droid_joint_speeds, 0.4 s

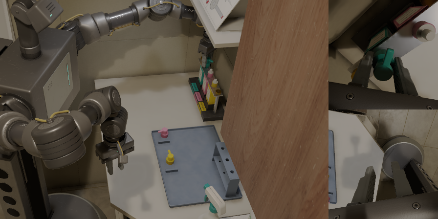R joints 127 32 -109 132 -70 24 52, 401 -204 275, 0 0 -100, -68 -73 0, 28. L joints 107 40 -143 42 -70 39 65, 589 606 172, 0 0 -100, -47 -88 0, 32. Torso joints 775. Base. Camera 686 -1036 1327, -13 73 -67, 97 22 6

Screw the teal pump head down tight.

[0.00, 0.00, 0.00, 0.00, 0.00, 0.00, 0.00, 0.75, 0.00, -0.01, -0.02, 0.00, 0.02, 0.02, -2.00, 1.00, 0.001, 0.000, 0.000, 0.000]
